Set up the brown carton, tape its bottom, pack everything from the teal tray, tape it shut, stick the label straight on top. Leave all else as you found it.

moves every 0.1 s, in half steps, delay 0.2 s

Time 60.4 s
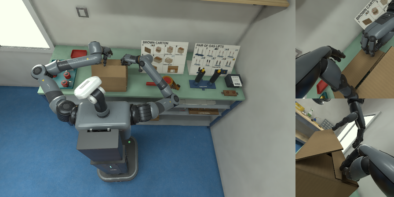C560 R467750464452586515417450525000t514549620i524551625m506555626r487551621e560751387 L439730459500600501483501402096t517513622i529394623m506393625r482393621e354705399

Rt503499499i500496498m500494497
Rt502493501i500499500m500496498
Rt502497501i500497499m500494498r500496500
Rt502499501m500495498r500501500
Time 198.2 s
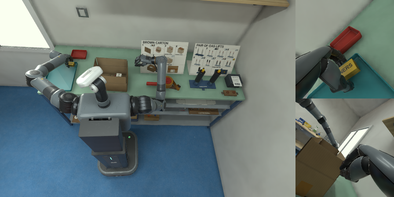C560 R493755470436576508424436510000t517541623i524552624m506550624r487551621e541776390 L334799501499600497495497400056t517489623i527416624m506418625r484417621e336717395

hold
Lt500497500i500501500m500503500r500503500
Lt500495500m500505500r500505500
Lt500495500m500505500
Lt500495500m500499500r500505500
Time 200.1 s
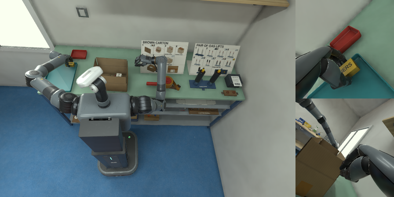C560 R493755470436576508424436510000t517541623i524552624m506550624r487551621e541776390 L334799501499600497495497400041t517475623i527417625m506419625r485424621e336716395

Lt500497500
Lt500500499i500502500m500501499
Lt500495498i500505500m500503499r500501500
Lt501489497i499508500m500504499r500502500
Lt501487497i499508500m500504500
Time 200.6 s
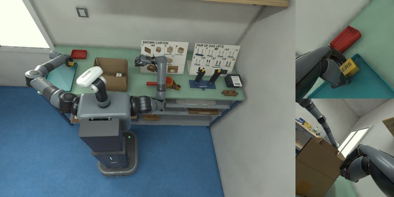C560 R493755470436576508424436510000t517541623i524552624m506550624r487551621e541776390 L334799500499600497495497400038t517474623i527419625m506420624r485424621e336716395

hold
Lt501487497i499507499m500503500r500503500
Li499508499m500504500
hold
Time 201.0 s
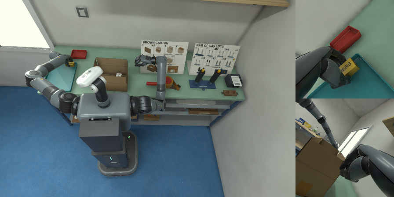C560 R493755470436576508424436510000t517541623i524552624m506550624r487551621e541776390 L334799500499600497495497400034t517472623i527420625m506422624r485424621e336716395

Lr500503499
Lm500503499
hold
Lt501486496
Lr500502500
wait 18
L501496499
L514480494
L528460488500502500500
R501498499 L546444481500504500500
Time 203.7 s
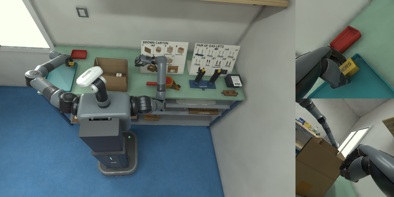C560 R493755470436576508424436510000t517541623i524552624m506550624r487551621e541776390 L334798500499600497495497400033t517472623i526421625m506422624r485425621e335715394

L559438477500508500500
L561442475500520500500m500504499
L556450477499528499500
L553454480499532499500t503486496
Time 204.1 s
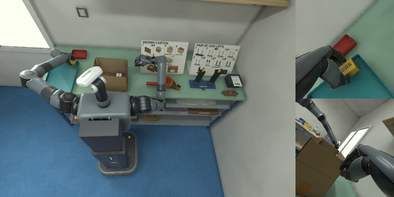C560 R493755470436576508424436510000t517541623i524552624m506550624r487551621e541776391 L346785496498600498487497401034t516472623i527421625m506422624r485424621e332709388

L551454480499534499500
L553454480499536499500
L552454478500536500500t500486496
L553454480500538500500
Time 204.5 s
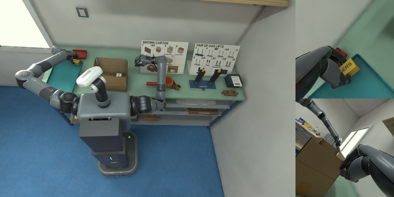C560 R493755470436576508424436510000t517541623i524552624m506550624r487551621e541776391 L358776491498600497462497407035t518472623i527419625m506422624r485425621e331705386

L552454481499538499500e506482503
L552454481499536499500
L551456480497536500500r500503499
L551458480497536500500t501489497i500508499
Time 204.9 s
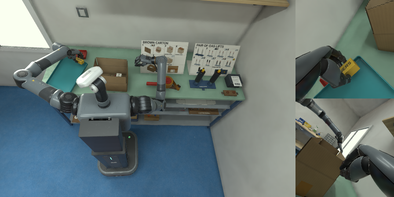C560 R493755470436576508424436510000t517541623i524552624m506550624r487551621e541776391 L370766487497600498438497421031t517470623i526421625m506423624r485425621e332702385

L552458478499536499500
L552458478499536499500m500503500
L552456478499536499500
L552456481500536500500
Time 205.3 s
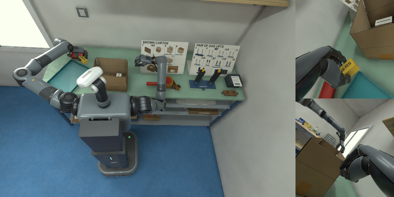C560 R493755470436576508424436510000t517541623i524552624m506550624r487551621e541776391 L380757482497600499421497438031t517470623i526422625m506423624r485426621e333700387

L552458481500534500500
L551462480497534500500
L551466480497536500500
L551476480499536499500e517492525
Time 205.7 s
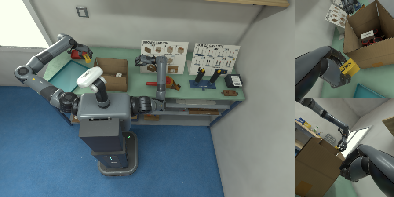C560 R493755470436576508424436510000t517541623i524552624m506550624r487551621e541776391 L391748478496600500408496462031t517470623i526422625m506423624r485426621e336699391

L551488480500534500500
L553496480500534500500
L555500478499532499500
L563508475499522499500
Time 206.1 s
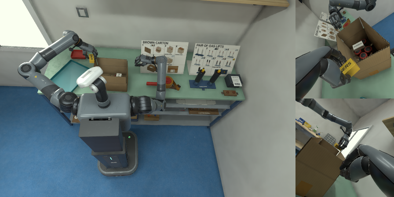C560 R493755470436576508424436510000t517541623i524552624m506550624r487551621e541776391 L403744473496600500401496488031t517470623i526422625m506423624r485426621e340699397

L570522471500514500500
L568542471e512506517
L562564474e510510515
L555578478
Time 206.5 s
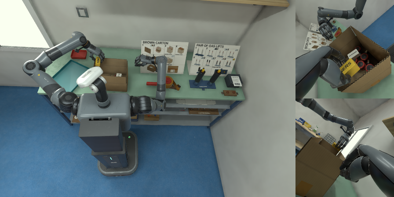C560 R493755470436576508424436510000t517541623i524552624m506550624r487551621e541776391 L419749467496600501400496504031t517470623i526422625m506423624r485426621e343700402

L546588481
L539594483
L535594484e513530518
L527586487
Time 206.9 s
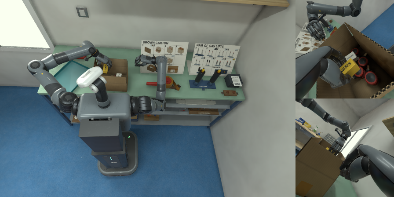C560 R493755470436576508424436510000t517541623i524552624m506550624r487551621e541776391 L429765463496600500400496504031t517470623i526422625m506423624r485426621e345707406

L517574491
L507554496
L500532500
L500516500
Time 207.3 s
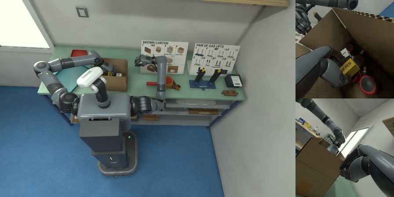C560 R493755470436576508424436510000t517541623i524552624m506550624r487551621e541776391 L434784461496600500400496503031t517470623i526422625m506423624r485426621e348713409

L499506499
hold
hold
Lt500488497r500502500
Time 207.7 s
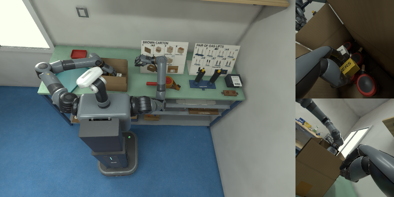C560 R493755470436576508424436510000t517541623i524552624m506550624r487551621e541776391 L434786461496600501400496503031t517470623i526422624m506424624r485426620e348714409

hold
hold
hold
L500500500500500500500
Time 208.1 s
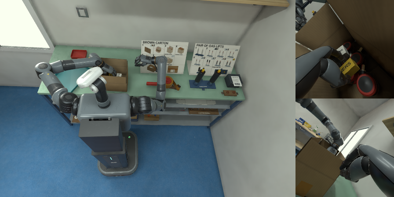C560 R493755470436576508424436510000t517541623i524552624m506550624r487551621e541776391 L434786461496600501400496503031t516470623i526422624m506424624r485425621e348714409

hold
hold
hold
L500500500
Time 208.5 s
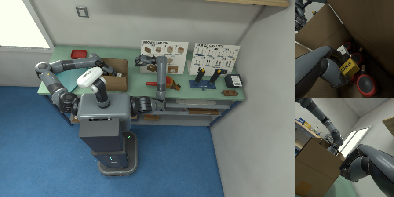C560 R493755470436576508424436510000t517541623i524552624m506550624r487551621e541776391 L434786461497600501400497503031t516470623i526423624m506424624r485425621e347714409

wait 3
Lt501489497i500505499r500502500
Lt500496499i500502500m500501500r500501500
L499502499t500501500i500499500m500499500r500499500
Lt500501500i500499500r500499500
L499502499499500501500t500502500i500498500m500498500r500498500
L500502500t500502500i500498500m500497500r500497500
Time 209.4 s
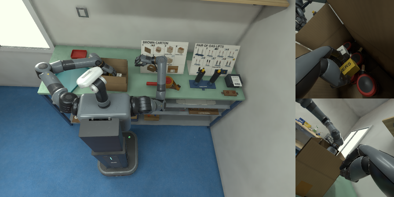C560 R493755470436576508424436510000t517541623i524552624m506550624r487551621e541776391 L434786461497600501400497503033t516472623i526421624m506423624r485424621e347714409

Lt500503500i500497500m500497500
Lt500502500i500499500m500497500r500499500
Li500501500r500501500
L500480500i500503500m500498500
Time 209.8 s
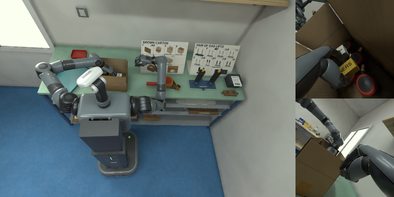C560 R493755470436576508424436510000t517541623i524552624m506550624r487551621e541776391 L434786461496600500400496503039t516475623i527419624m506420624r485422621e348714409

L499454501i500504500m500499500
L490430507t500505500m500501500
L482412510t500507500m500503500
L473404516t501507500m500504500e493464487
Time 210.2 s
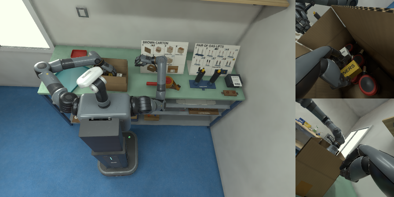C560 R493755470436576508424436510000t517541623i524552624m506550624r487551621e541776391 L433777462496600500400496504038t516476623i526422624m506419624r485423621e347711408

L469406520e496460487
L466408520t501503500
L462414525
L452434529499498501500
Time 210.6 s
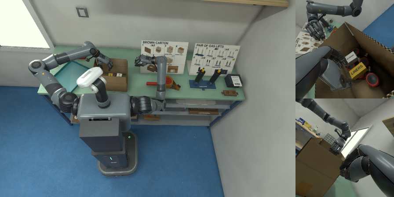C560 R493755470436576508424436510000t517541623i524552624m506550624r487551621e541776391 L427756466496600501400496504043t517482623i526423624m506422624r485423621e345703405

L444456535500494500500
L442478536500484500500
L447494532500476500500
L451500530500470500500e487490482
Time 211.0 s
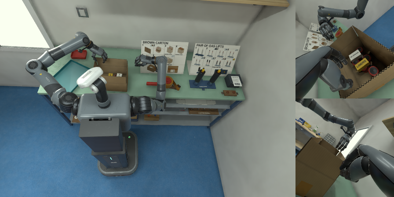C560 R493755470436576508424436510000t517541623i524552624m506550624r487551621e541776391 L415745472497600500400497498044t517483623i526423624m506423624r485423621e343701402

L455500526500466500500
L455500526501464499500
L455502526501466499500
L456502527503466500500
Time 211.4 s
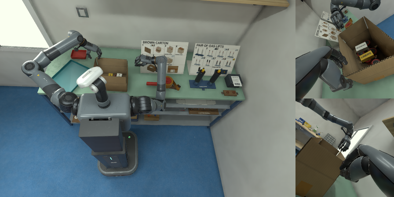C560 R493755470436576508424436510000t517541623i524552624m506550624r487551621e541776391 L405745479497600499404497473044t517483623i526423624m506423624r485423621e340699398

L458508526503466500500
L458528526501466499500
L456550525500466500500
L456570525500466500500
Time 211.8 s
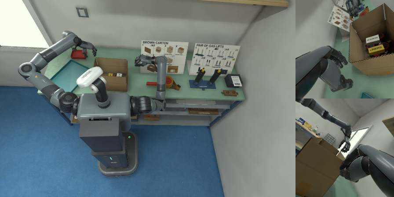C560 R493755470436576508424436510000t517541623i524552624m506550624r487551621e541776391 L395748485498600500414498449044t517483623i526423624m506423624r485423621e337700394

L456582527503466500500e493514493
L456588527503466500500e496516499
L456588525503466500500e496524501
L458590523503466500500e497526503
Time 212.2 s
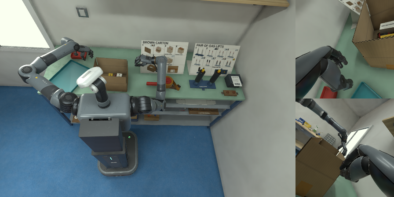C560 R493755470436576508424436510000t517541623i524552624m506550624r487551621e541776391 L384768491499600499433499426044t517483623i526423624m506423624r485423621e336703393

L459588525501466499500e502528510
L465574522501472499500e504522513
L472558517503478500500
L485534510503486500500
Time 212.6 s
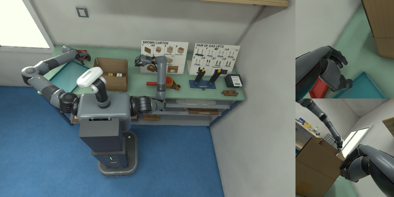C560 R493755470436577508424436510000t517541623i524552624m506550624r487551621e541776391 L376784496500600499450499413044t517483623i526423624m506423624r485423621e336709395

hold
hold
hold
L500516500t500499500i500501500m500501500r500502500
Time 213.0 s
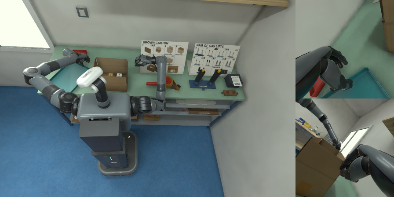C560 R493755470436576508424436510000t517541623i524552624m506550624r487551621e541776391 L374788497500600500456500410044t517483623i526423624m506423624r485423621e336711396

L499532499t500493500i499507500m500507500r501507500
L499540499t500493501i499508501m500508501
L500538500t500496500i500501500m500501500r500504500
L501532499t500501500i500501500m500501500r500501500
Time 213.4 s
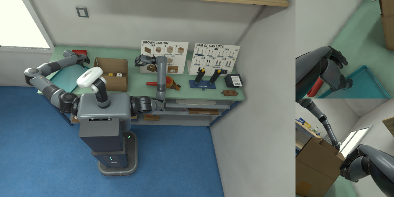C560 R493755470436576508424436510000t517541623i524552624m506550624r487551621e541776391 L373795497500600500456500410032t517478624i526429625m506429625r485429621e337713397

L501524499t500496500i500504500m500505500r500504500
L501514499t500497500m500505500
L500504500t500496500m500505500
Lt500498500i500503500m500501500
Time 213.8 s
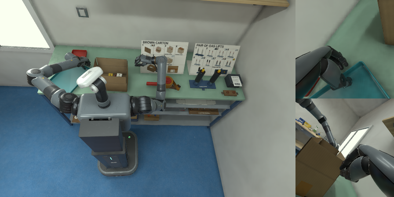C560 R493755470436576508424436510000t517541623i524552624m506550624r487551621e541776391 L373800497500600500456500410027t517476623i525432625m506432625r486432621e337716398

Lt500492498i500505498m500503499
Lt500497500i500503500m500503500r500503500
Lt500497500i500505500m500505500r500505500
Lt500499501i500503501
L499500501t500498501i500505500m500505500r500505500
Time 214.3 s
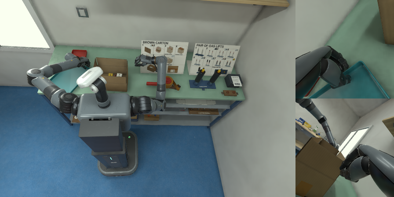C560 R493755470436576508424436510000t517541623i524552624m506550624r487551621e541776391 L373800497500600500456500410018t517470623i525436624m506435624r486435621e337716398

Lt500497500i499506500m500505500r500505500
Lt500496500i499506500m500505500r500505500
L499498499t500495500i499506500m500505500r500505500
Li499506500m500505500r500505500
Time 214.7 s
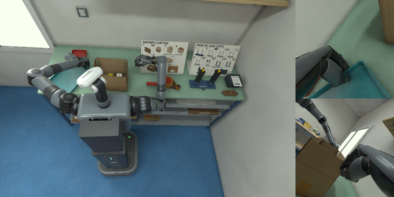C560 R493755470436576508424436510000t517541623i524552624m506550624r487551621e541776391 L373800497500600500456500410009t517468624i524443625m506442625r486442621e337716398

Lt500495500m500505500r500505500
L499500501t500495500i500502499m500504500r500504500
L496502501500498500500t500497500m500501500
L487502504500494500500t500494498i499506498m500502499r500505500
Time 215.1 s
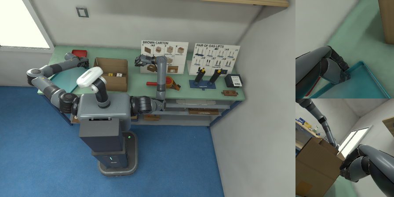C560 R493755470436576508424436510000t517541623i524552624m506550624r487551621e541776391 L373800497500600500456500410001t517464624i524447626m506446625r487447621e337716398

L473500510500490500500t501488495i499510497m500503498r500502499
L459500519500484500500t502484493i499512496m500505497r500503499
L449500523500480500500t502483494m500504498r500504498
L445500525500478500500r500503499
